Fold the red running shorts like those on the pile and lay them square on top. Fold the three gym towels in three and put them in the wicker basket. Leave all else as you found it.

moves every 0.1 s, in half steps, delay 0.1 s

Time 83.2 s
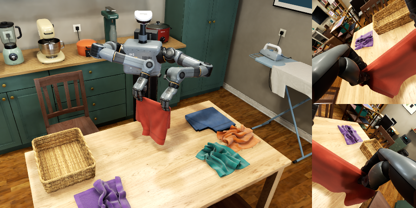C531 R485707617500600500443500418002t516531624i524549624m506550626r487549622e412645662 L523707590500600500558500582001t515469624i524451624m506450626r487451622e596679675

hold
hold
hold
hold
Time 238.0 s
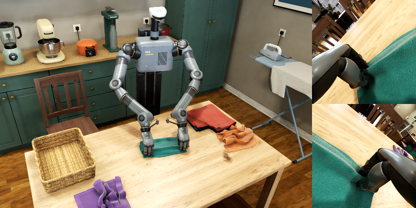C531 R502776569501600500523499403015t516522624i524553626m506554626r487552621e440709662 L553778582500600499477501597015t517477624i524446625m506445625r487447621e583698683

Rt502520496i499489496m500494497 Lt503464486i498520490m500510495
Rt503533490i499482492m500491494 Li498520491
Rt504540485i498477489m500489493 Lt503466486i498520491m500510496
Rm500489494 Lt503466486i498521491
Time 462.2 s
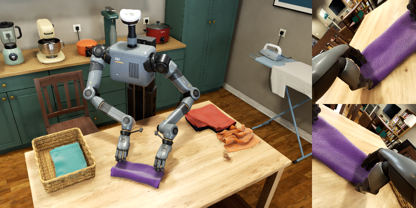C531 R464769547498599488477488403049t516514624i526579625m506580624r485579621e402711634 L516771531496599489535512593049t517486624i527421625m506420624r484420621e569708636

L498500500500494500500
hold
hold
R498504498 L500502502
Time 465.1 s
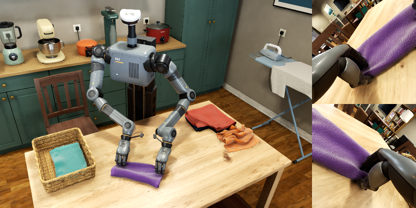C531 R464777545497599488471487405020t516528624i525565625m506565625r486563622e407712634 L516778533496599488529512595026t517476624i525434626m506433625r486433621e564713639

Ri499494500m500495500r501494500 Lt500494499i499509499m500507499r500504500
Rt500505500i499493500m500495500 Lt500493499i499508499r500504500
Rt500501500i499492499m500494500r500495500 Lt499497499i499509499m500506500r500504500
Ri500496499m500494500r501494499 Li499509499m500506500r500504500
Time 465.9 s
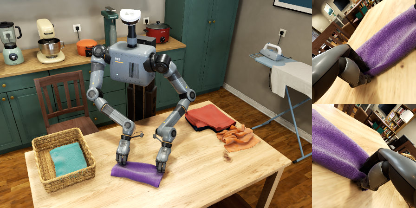C531 R464776545497599488471487405016t516526624i525559626m506558625r487552621e407712634 L516778533496599488529512595011t517474624i524450625m506443626r487443621e564713639

Rt504537484i498478490m500490495 Lt502478494i499511495m500507496r501509500
Rt504535485m500490496r500499500 Lt503467488i499518492m500510495
Lt503467486i499518490m500509495
Li498519490m500508496
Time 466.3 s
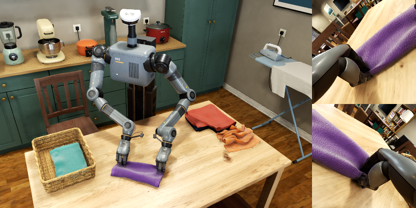C531 R464777545497599488471487405009t517532623i524557625m506558624r487552621e407712634 L516778534496599489529512595003t517469623i524452624m506447624r487452621e564713639

Ri498479491m500489496r500498500 Lt504467486m500509496
Rt504533485i498478491 Lt503469487i498520490
Rt504534485r500497499
Lt503468486m500510495
R498504500i498478490m500489495r500497499
Rt504535485
Lm500510495
Ri498477490e498496496
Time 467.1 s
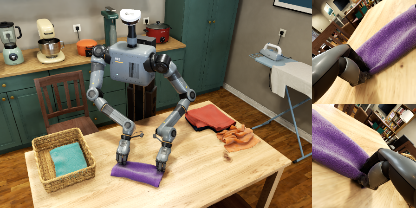C531 R464776545497599488471487405008t518532624i524556625m506557624r487551622e407712634 L516778533496599489529512595002t517467623i524451625m506447624r487453621e564713639

Rm500488495r500497499
hold
Rt504536484
Rm500488495r500497499
hold
Ri498477490
hold
hold
Ri498476489
Rt504537483
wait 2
R498498500 L502498498
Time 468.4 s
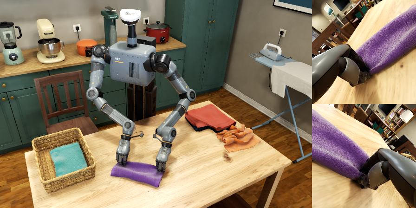C531 R464776545497599488471487405008t518531624i524555626m506556625r487550622e406712633 L516778533496599489529512595001t517467623i524451625m506448624r487453621e564713639

R498490498m500488494 L502490496
R498482496 L501482494m500510495
R498472496502502500500 L499472494502500498500
R497462494 L497462492
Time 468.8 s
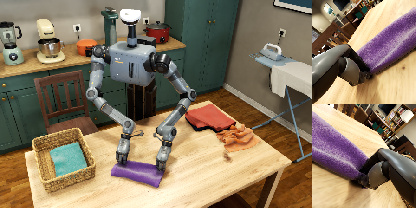C531 R464773545497599488471488405008t518531624i524555626m506556625r487550622e406711633 L516775533496599489529511595000t517466623i524451625m506449624r487453621e565712639

R497456492504500498500 L495454489
R497454490 L495452487502500498500
R497454490m500488495e489486485 L495452486504500498500
R497454488502500500500 L496454482
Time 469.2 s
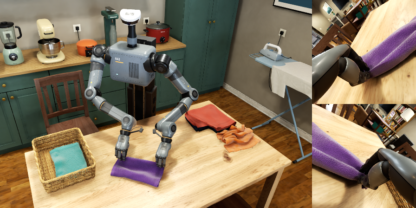C531 R463764543498600490471490405008t518531624i524555626m506556625r487550622e404710632 L515766531497600491529509595000t517466623i524451625m506450624r487453621e567709636

R495454486504500500500 L496454482502500500500
R495454486504500498500 L494454481
R495456486t504538483 L494454481502500500500
R495454486502500500500 L494454481502500498500e511482467
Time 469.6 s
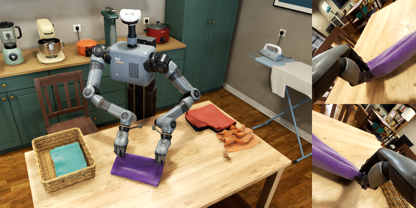C531 R462754540498600492471492405008t518531624i524555626m506555625r487550622e403707629 L514756526497600492529508595000t517466623i524451625m506450624r487453621e569707631

R495454486502500500500 L494456481504500498500
R495456486502500498500 L494456481
R495456486 L496454482
R495454486502500500500e498478482 L496454484502500500500
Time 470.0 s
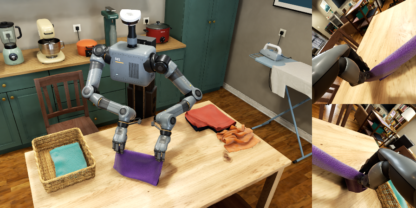C531 R461745537499600494471494405008t518531624i524555626m506555625r487550622e402704626 L513747522498600495529506595000t517466623i524451625m506450624r487453621e571703624

R495454486504500500500 L494454481
R496456484 L494456481502500498500
R496456484 L494456481
R495462486502500498500 L494460483
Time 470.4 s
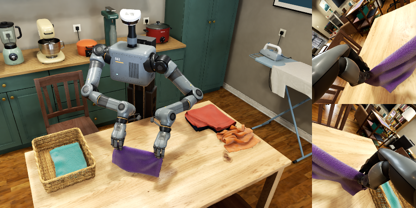C531 R460735534499600495471495404008t518531624i524555626m506555625r487550622e402700622 L512737518499600496529504596000t517466623i524451625m506450624r487453621e571700618

R497468490 L495468486
R499476494 L497476490502500500500
R499482494 L499482494
R498490496 L500490496
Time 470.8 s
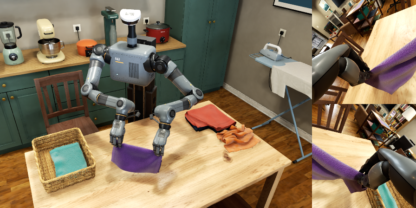C531 R460729532499600496471496404008t517531624i524555626m506555625r487550622e403698620 L511731516499600497529503596000t517466623i524451625m506450624r487453621e571698613

hold
hold
L498500502
hold
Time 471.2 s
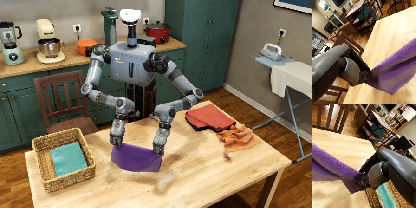C531 R459728531499600496471496404008t518531624i524555626m506555625r487550622e403697620 L511730515499600497529503596000t517466623i524451625m506450624r487453621e571698612

hold
hold
hold
hold
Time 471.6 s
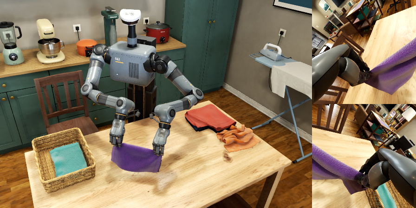C531 R459728531499600496471496404008t518531624i524555626m506555625r487550622e403697620 L511730515499600497529503596000t517466623i524451625m506450624r487453621e570698612

hold
hold
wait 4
R498492502 L498492500
R494482503502502500500 L494482499500502498500
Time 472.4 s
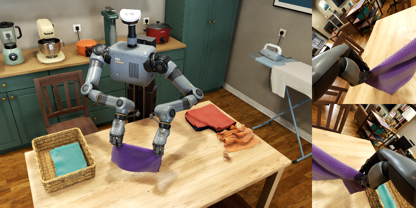C531 R459728531499600496471496404008t518531624i524555626m506555625r487550622e403697620 L511730515499600497529503596000t517466623i524451625m506450624r487453621e570698612

R489472505502504500500 L488472499500504498500
R487464507502506498500e489488493 L484466501502506500500
R483458510502506498500e479480490 L480458502502506500500
R479452514502506500500e471472487 L474452502502506498500
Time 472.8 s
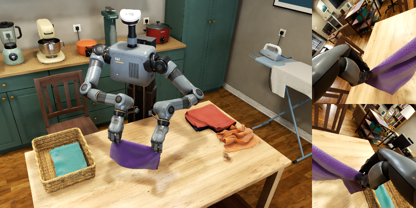C531 R457722532500600497468497405008t517531624i524555626m506555625r487550622e402696619 L508724515499600498532502595000t517466623i524451625m506450624r487453621e570696610

R476452520502508500500e465470489 L469452505502508498500
R474456524502510498500e465472493 L467456509502510500500
R471458529502510498500e470482499 L465458511502510500500
R469458533502510500500e475494506 L460460514502510500500
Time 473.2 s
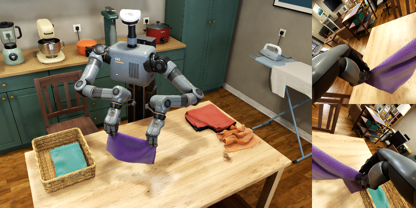C531 R452712537500600498462498407008t517531624i524554626m506555625r487550622e394690617 L502714516500600499538501592000t517466623i524451625m506450624r487453621e569693604

R468464537502510500500e477502508 L458464516502510500500
R466468537502510498500 L456468516502510500500
R464474537504512500500 L454472516500512498500
R464478537502512500500 L450478515500512500500
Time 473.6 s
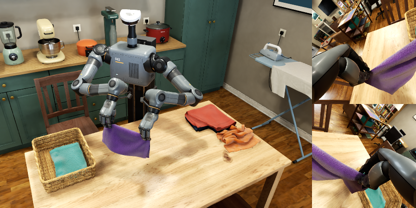C531 R445705545501600499455499410008t516531624i524554626m506555625r487550622e389690619 L493707520500600500545500589000t517466623i524451625m506450624r487453621e566692599

R462480537502512500500 L450480515500512500500
R460480536502512500500 L448480517500512500500
R458482536502512500500e470500517 L446482517500512500500
R458484536500512500500e447470513 L444486517500512500500
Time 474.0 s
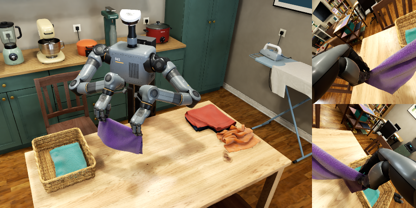C531 R437701553500600500448500415008t516531624i524554625m506555625r487550622e384692623 L482702523500600500553500585000t517466623i524450625m506450624r487453621e562690593

R458490536500512500500e433450512 L442490517500512500500
R456494536502512500500e436450514 L442492517500512500500
R459496534502512500500e446458519 L444494515500512502500
R461494533500512500500e452462522 L444496515500512502500
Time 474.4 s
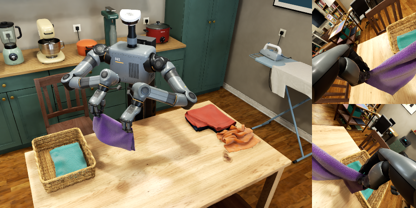C531 R427699561500600500440500420007t515530624i524554625m506555625r487550622e372684626 L469700527501600500560499580000t517466623i524450625m506450624r487453621e556690587

R461496533500512500500m500488494e455468526 L444498515500512500500
R459498532502512500500e459470526 L445498513500512500500
R459498530502512500500e463476529 L443498513500512500500
R459498528502512500500i498478490e467478529 L443500513500512500500
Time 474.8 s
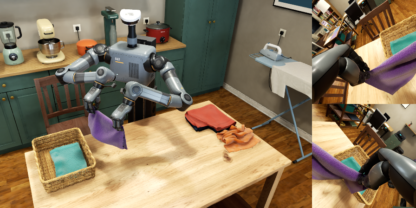C531 R419698568500600500434500425007t514530624i524553625m506555625r487551622e362677632 L458700530500600500567499574000t517466623i524450625m506450624r487453621e549690583

R461498527500512500500t507539483r501493497e471482529 L445500511500512500500
R462498525500512500500e471484531 L443500509500512502500
R460498522502512500500i498478490e471472529 L443498509500510500500
R460498522502512500500e471462529 L443498507500510500500
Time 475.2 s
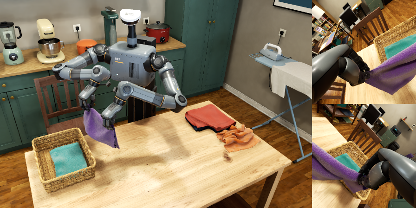C531 R411698573500600500427500431007t514530624i524553625m506555625r487549621e355673638 L445700532500600501573499568000t517466623i524450625m506450623r487453621e540690578

R460498520500512498500e471464535 L441500507500512500500
R460500520500512498500e472464538 L441500507500512500500
R460500516502512500500e475456534 L442498503500512500500
R460498514502512500500t508540483e479458532 L442498501500512500500
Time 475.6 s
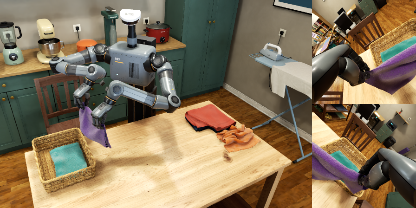C531 R402698577501600500422501438007t513530624i524552625m506555625r487549621e349665646 L432700533501600501578499562000t517466623i524450625m506450623r487453621e530689574

R461498508500512498500e483474533 L444500499500510500500
R461500506500512498500m500487495e487486529 L444500495500510500500
R462500502502510500500i498479490 L444500493500510500500
R460498500502510500500m500487494 L445498489502510498500
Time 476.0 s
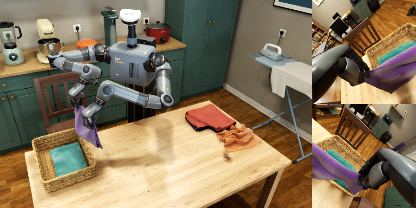C531 R394698579502600501417502444007t513530624i524551625m506555625r487549621e345659652 L420700532502600501583498555000t517466623i524450625m506450623r487453621e520686572

R460498496500510498500t508541482i498479490 L445498487502510498500
R460500494500510498500 L445498485500508500500
R464500495500508500500 L451500487498508500500
R470498495500506500500 L461500488500506500500
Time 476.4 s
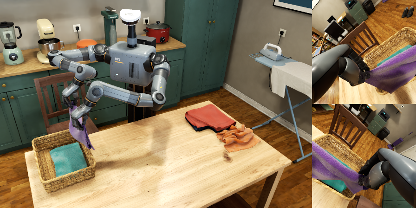C531 R385698578503600501413503450007t512529624i524551625m506554625r487549621e344658657 L408700530503600502587496550000t517466623i524450625m506450623r487453621e508682570

R478498494500506500500 L473498489500504500500
R486498495 L481498492500504500500
R494500497
L498500500
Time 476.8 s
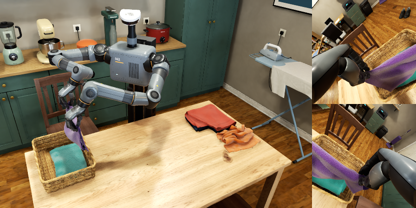C531 R381698577503600501412503453007t512529624i524551625m506554625r487549621e343657658 L403700528504600502588495547000t517466623i524450625m506450623r487453621e501679570

hold
hold
hold
hold
L500500498
